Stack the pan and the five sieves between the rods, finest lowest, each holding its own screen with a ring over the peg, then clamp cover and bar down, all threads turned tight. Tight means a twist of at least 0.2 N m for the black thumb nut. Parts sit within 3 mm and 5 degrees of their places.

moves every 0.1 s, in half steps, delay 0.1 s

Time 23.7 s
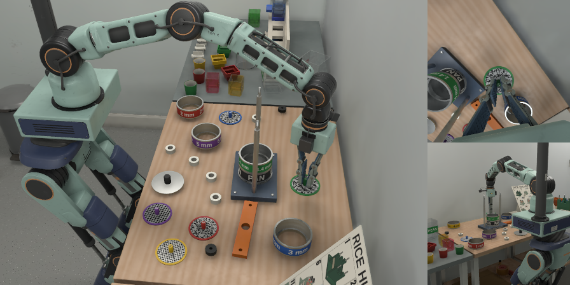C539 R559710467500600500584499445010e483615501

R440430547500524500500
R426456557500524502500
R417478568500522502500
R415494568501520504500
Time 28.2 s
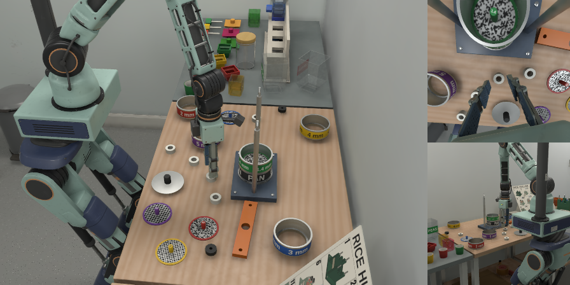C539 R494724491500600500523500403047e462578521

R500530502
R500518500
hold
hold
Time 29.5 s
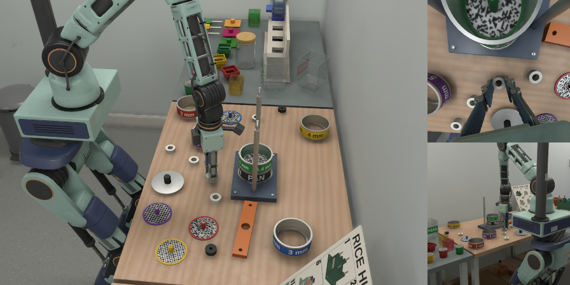C539 R494731491500600500523500403028e466582518

R502446500500508500500
R506420501500516500500
R516408500500524502500e454462548
R540408500500530502500e466476549
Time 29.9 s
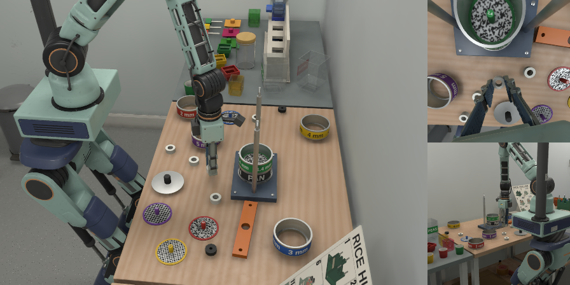C539 R495720491501600500516500401028e459576522

R564422502500534502500
R587444501500534502500
R597470501500528500500
R597490501500524498500
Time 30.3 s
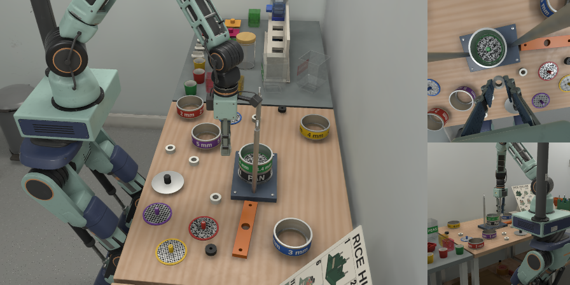C539 R508703491500600500492500400028e456574531

R585500501500520498500
R557510501500512498500
R531514499500506498500
R512510500500504498500e511514506
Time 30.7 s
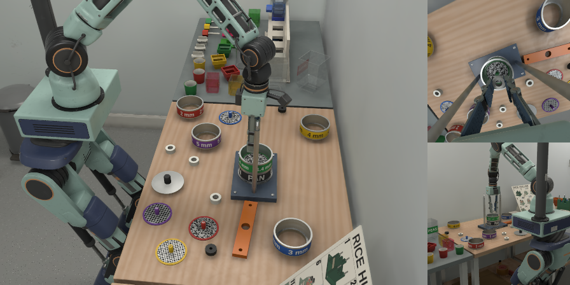C539 R525702492499600500478500402028e465583532

hold
hold
hold
hold
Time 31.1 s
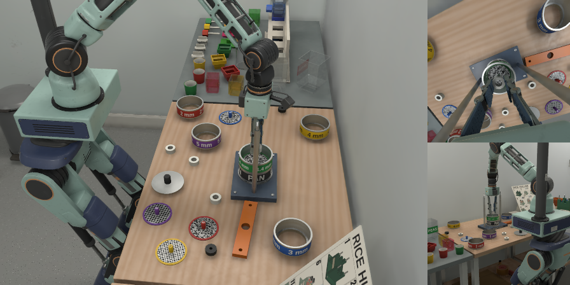C539 R527703492500600500476500403028e466584532

hold
R500514500
R500528500
R502536498
R502536498498500500500
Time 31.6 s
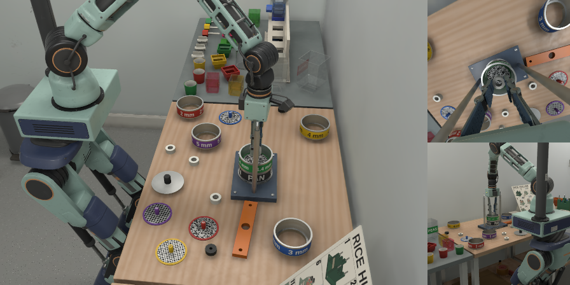C539 R527707492500600500476500403028e468586532

R500532500
R498522502500500500510
R498512500
hold
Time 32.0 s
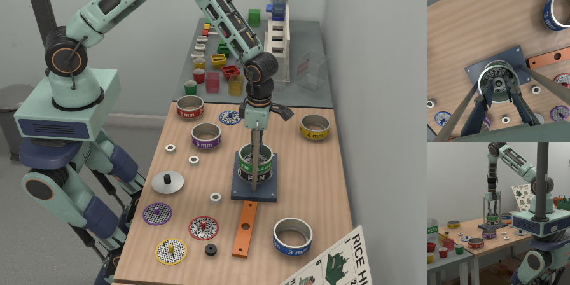C539 R527713492500600500476500403030e470589532

hold
hold
hold
R500474500
R498446502
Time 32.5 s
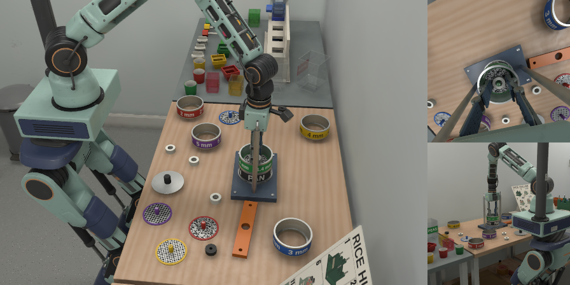C539 R527713491500600500476500403039e470590531

R489422508500498500500
R477414521500494500500
R453426539500486500500e435440526
R433454556500480502540
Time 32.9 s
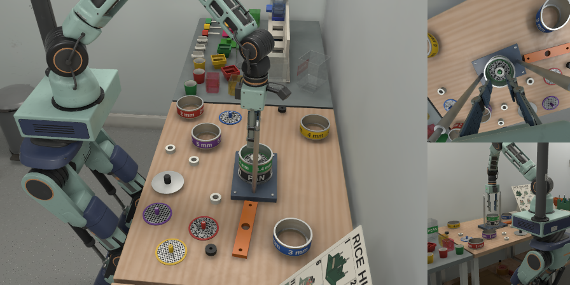C539 R523696494501600500479500402039e462580533

R421478567500476502540
R419492568500476502540
R418498570500476502540
R422502573500476502540
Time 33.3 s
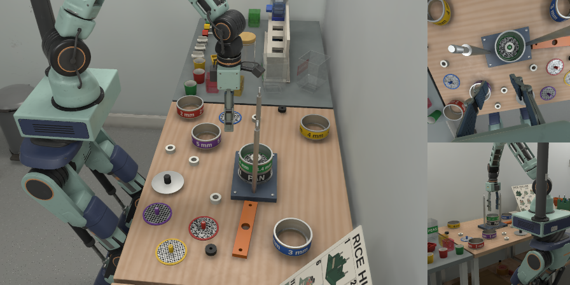C539 R506692509501600499497499400068e445568538

R427508580502474502539
R437518583502476502500
R448528587500476502500
R457536595500476500500e483504532
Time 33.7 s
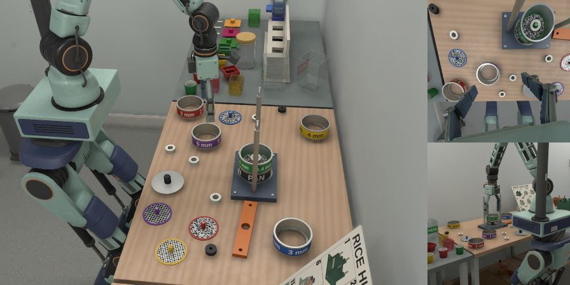C539 R491694527500600499516499401114e432561539

R467542596502478500500e494512540
R472544593502478500500e504516541
R471546595502478502500
R474542593502478500500
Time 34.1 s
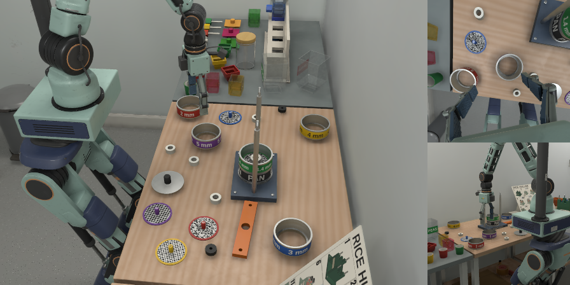C539 R483704548500600499533499406114e430563548

R474542593502478500500
R472544593502478500500
R477540583502480500500
R479534572502484500500
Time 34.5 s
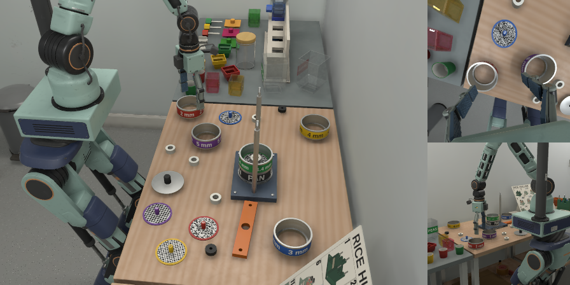C539 R477714568500600499548500412114e431568558

R486528550502488498500
R493520531
R500510514502498500500
hold
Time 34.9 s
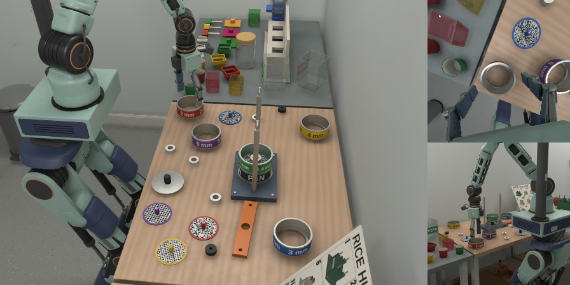C539 R474719578500600500555500416114e432573565

hold
hold
R500514500
R500528500
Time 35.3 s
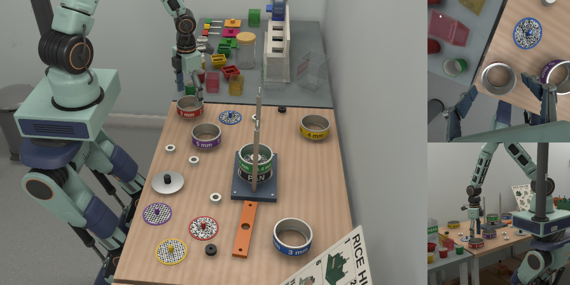C539 R475719578500600500555500416114e432573565

R500534500
R500536500
R500530500
R500524500
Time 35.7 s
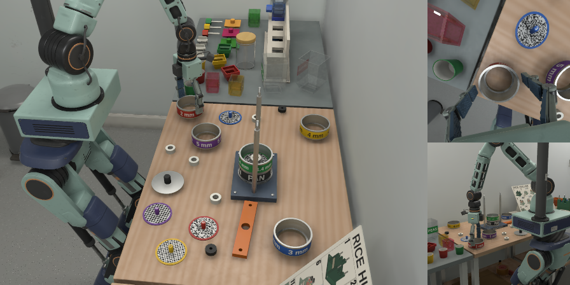C539 R474727578500600500555500416114e437577567

R500512500
hold
hold
R500500500500500500460
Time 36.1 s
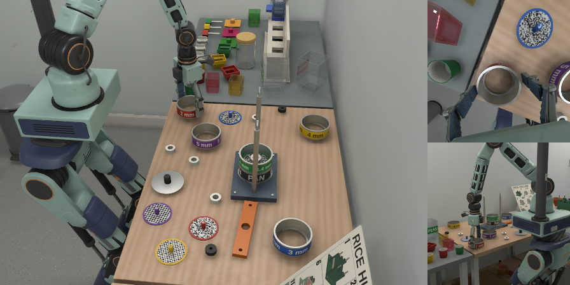C539 R474729578500600500555500416114e439579568

R500500500498500500460
R500500500498500500460
R500500500500500500460
R500500500502500500490
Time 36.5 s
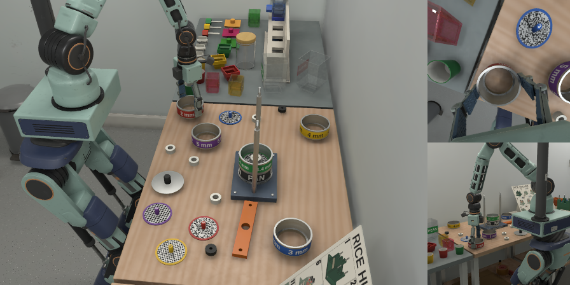C539 R474729578500600500555499416097e439579569

R500500500500500500490e495500503
R500500500500500500490e493502507
Re497500504
hold
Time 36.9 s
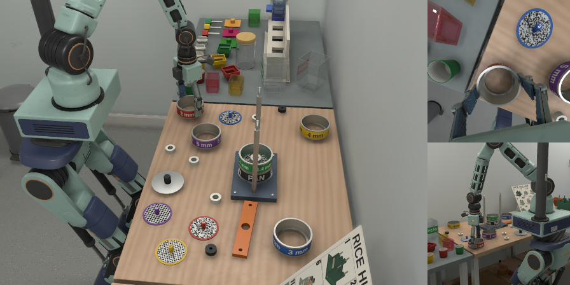C539 R474729578500600500555500416096e438579569

hold
hold
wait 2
R502476498
R505450491500498500500
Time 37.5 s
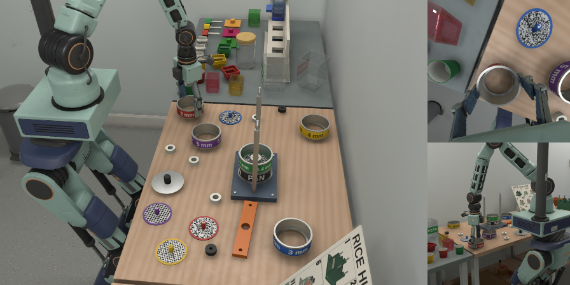C539 R474729578500600500555500416096e438579569

R514434464
R528434439500498500500
R538444421500496500500
R545460408
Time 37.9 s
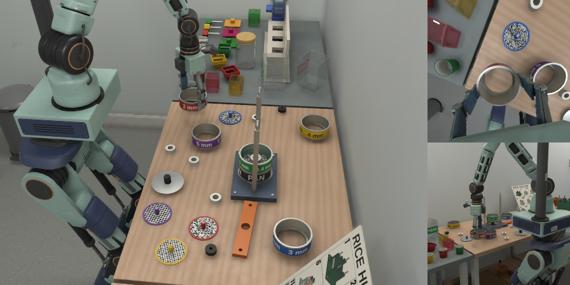C539 R479715569501600501556500417096e434571561

R545472404498498502500
R547476406498498500500
R547478406498496500500
R545478406e522498463
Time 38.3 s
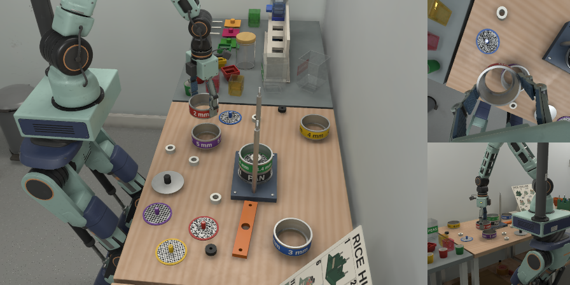C539 R489708548500600500558500419096e438567549

R547478404500498500500e522500463
R547478404
R547478402498498500500
R547478402498496500500
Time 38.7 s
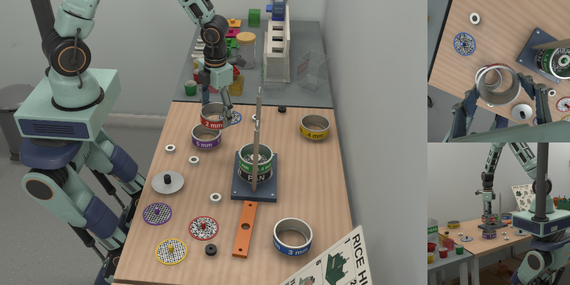C539 R500704526500600500560501420096e443567540

R545478404
R545478404500498498500
R549478408
R550480415498498500500e533520473
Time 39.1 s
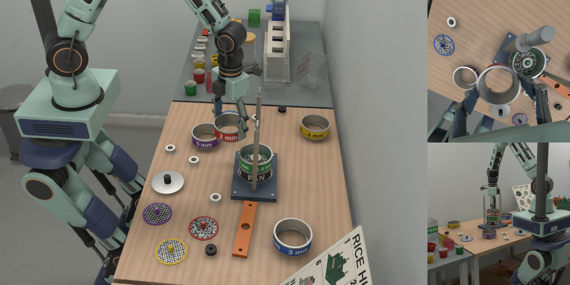C539 R510699505500600500562501421096e449569530

R544486436e531522485
R543492460
R548500477
R552510490
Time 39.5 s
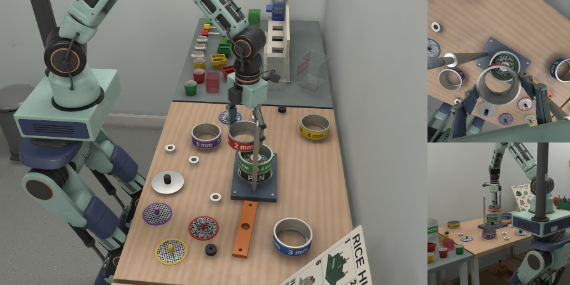C539 R520696492499600500562500422096e456573525

R539522496
R520528499
R506518499
hold
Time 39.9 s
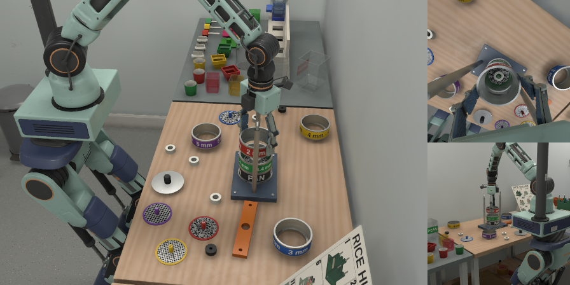C539 R527701491499600499562500422096e463579524

hold
hold
R500514500
R500526500
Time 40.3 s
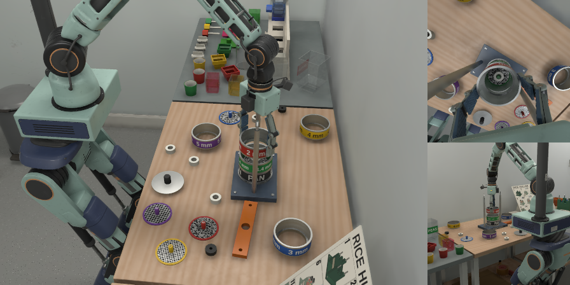C539 R527701491500600499562500422096e463580524

R500528500
R498520502500500500512
R500512500
hold
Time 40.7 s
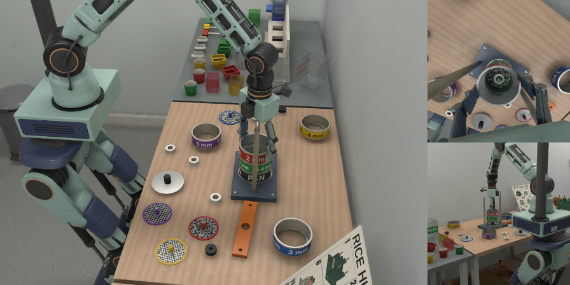C539 R527707492500600499562500422099e466582523

R500500500
hold
hold
hold
R500476500
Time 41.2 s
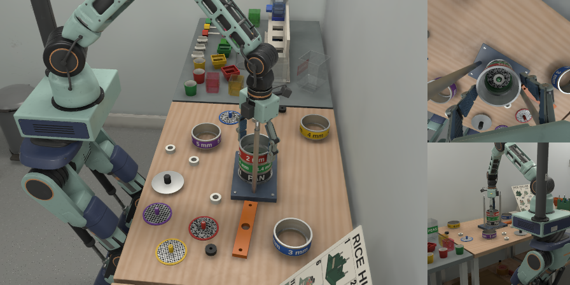C539 R527707492500600499562500422108e466582523

R500448500
R503428496e472472508
R505426495500502500500e475476506
R514446490500506500500e488488500
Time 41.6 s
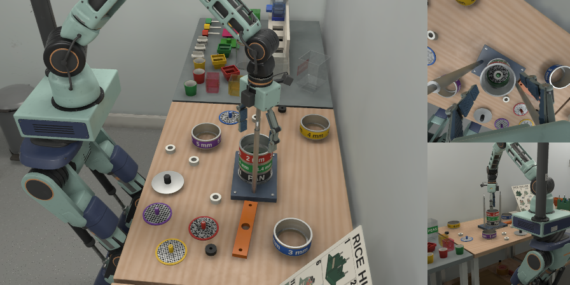C539 R527695491500600499562499422108e462578524

R517470480500510500500
R504494464500516502500
R486504449500526500500
R467506436500532498500
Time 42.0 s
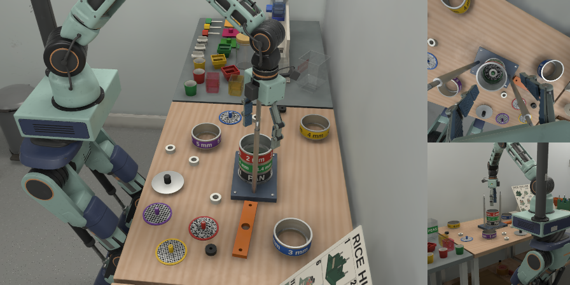C539 R529690485500600499554500416108e461577523

R455506426500534500500
R447506423500536500500
R447508425500536500460
R445506425500536500460e497500477
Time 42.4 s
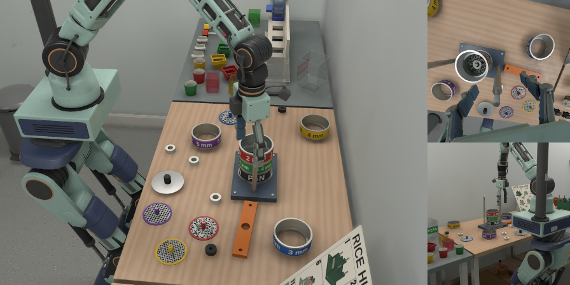C539 R519691469500600500529500404108e460576517

R445508425500536500460
R446514433500536500460
R447520437500536502460
R448534443500538502462
